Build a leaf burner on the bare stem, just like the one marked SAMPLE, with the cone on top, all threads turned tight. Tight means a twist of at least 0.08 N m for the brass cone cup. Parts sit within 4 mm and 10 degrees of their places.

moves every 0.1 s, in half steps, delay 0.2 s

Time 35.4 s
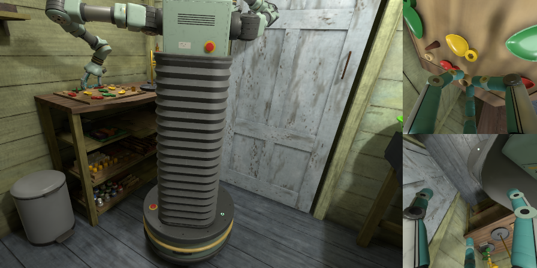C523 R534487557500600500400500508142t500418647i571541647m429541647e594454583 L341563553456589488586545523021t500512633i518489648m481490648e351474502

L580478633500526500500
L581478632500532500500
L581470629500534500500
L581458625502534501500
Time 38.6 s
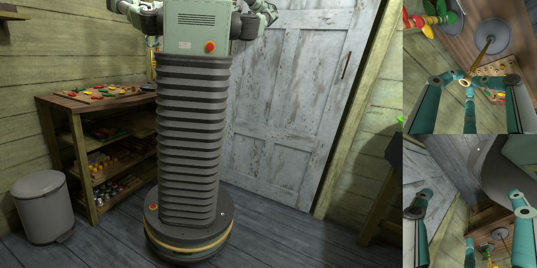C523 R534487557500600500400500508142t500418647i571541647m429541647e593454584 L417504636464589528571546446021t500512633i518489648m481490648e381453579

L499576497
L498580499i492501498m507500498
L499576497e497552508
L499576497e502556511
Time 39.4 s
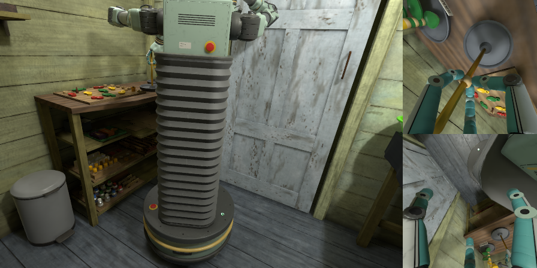C523 R535487557500600500400500508142t500418647i571541647m429541647e593454584 L417534636463589527571546446020t500512633i518489648m481490648e380470583

L499576497
L498576499
L498574499
L501570498
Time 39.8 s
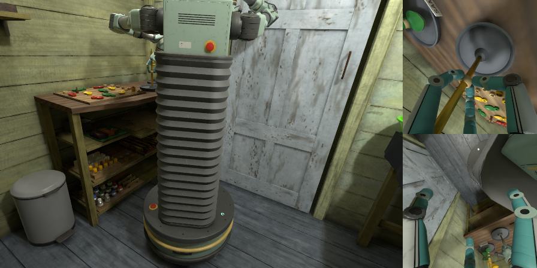C523 R535487557500600500400500508142t500418647i571541647m429541647e593454584 L417547636463589527571546446020t500512633i518490648m481490648e381478584

L501562498
L502550497
L501538498
L499526497e508512505
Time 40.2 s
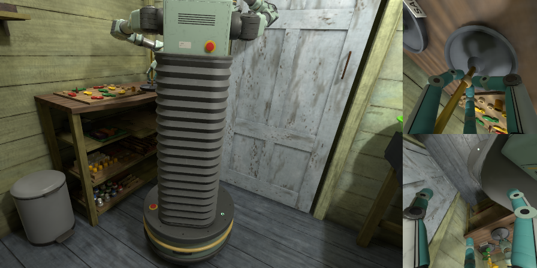C523 R535487557500600500400500508142t500418647i571541647m429541647e593454584 L417563636463589527571546446020t500512633i518489648m481490648e383486584

L501516498e509500508
hold
L501500498
hold
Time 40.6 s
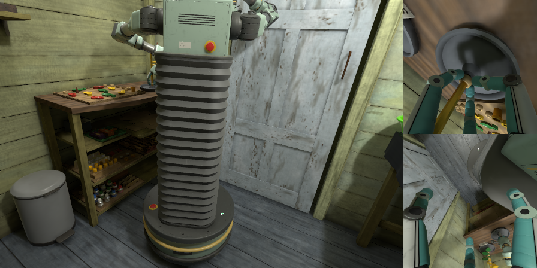C523 R535487557500600500400500508142t500418647i571541647m429541647e593454584 L417569636463589527571546446020t500512633i518490648m481490648e384489585

hold
hold
Li503498499m497498499
hold
Lm497498499
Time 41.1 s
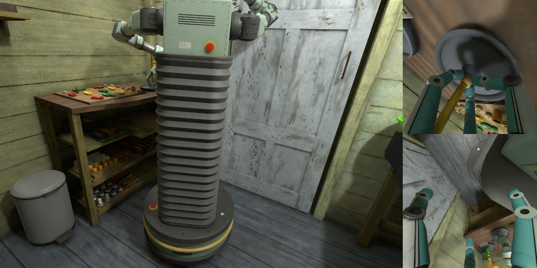C523 R535487557500600500400500508142t500418647i571541647m429541647e593454584 L417569636464589528571546446020t500512633i518490648m481490648e384488585

Li504498500m496498500
Li504498500m496497500
Lm496497500
Li503498499m496497500
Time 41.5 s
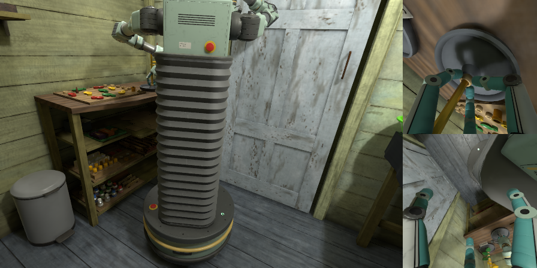C523 R534487557500600500400500508142t500418647i571541647m429541647e593454584 L417569636464589528571546446025t500512633i521488647m478488647e384489585

Li503498499m496498500
Li504498500m497498500
Li504498500
Li503498500
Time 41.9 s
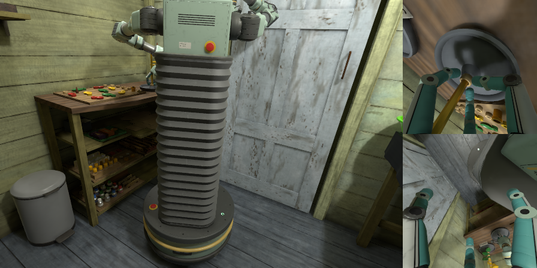C523 R535487557500600500400500508142t500418647i571541647m429541647e593454584 L417569636464589528571546446032t500512633i525485647m473484647e384489585

hold
hold
L516486487
L532474473
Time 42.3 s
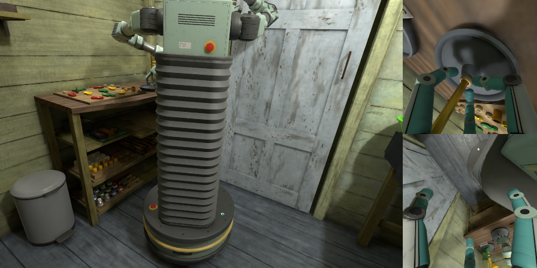C523 R535487557500600500400500508142t500418647i571541647m429541647e593454584 L417569636464589528571546446037t500512633i529483647m471483647e384489585

L546458456498500499500
L546450444496500495500
L528450442490500486500
L504458443481500478500
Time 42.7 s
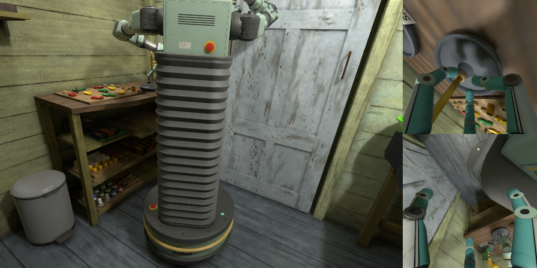C523 R534487557500600500400500508142t500418647i571541647m429541647e593454584 L423564631464589527571545446037t500512633i529483647m471483647e385486586

L482466450476500470500
L472470455475500469500
L465474458476500467500
L464476460478500469500
